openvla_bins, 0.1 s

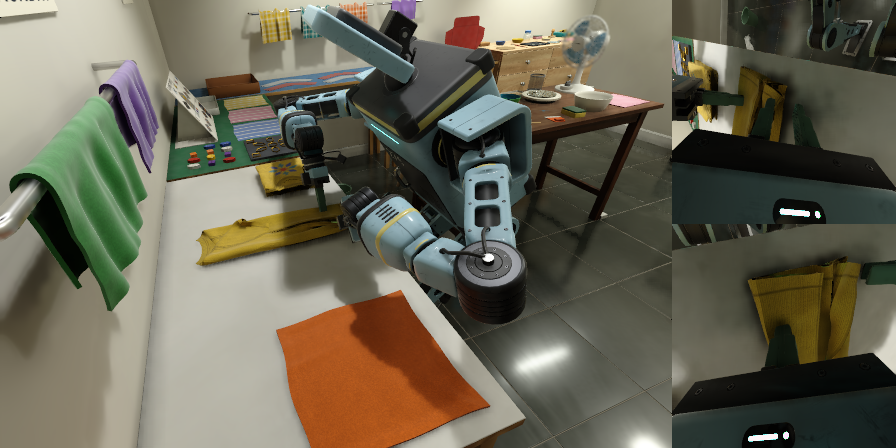R -40 -50 1052, 19 97 17, 28 12 -95, 0. L 43 4 943, -6 18 98, 28 95 -16, 26. Base. Camera 1349, -5 -82 -56

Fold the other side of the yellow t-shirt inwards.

128 128 128 128 128 128 0 126 126 131 128 128 128 61 128 128 128
